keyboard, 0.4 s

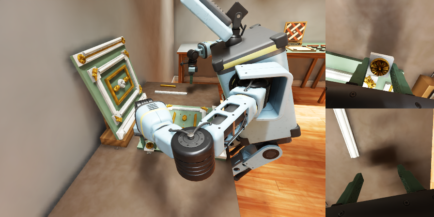R 213 525 1224, 0 100 -1, 19 1 98, 72. L -86 542 525, 0 100 0, -99 0 17, 44. Base. Camera 623, -3 54 84, 100 5 0

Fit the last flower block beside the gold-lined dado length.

L> a43 f14 w58 e2 x10
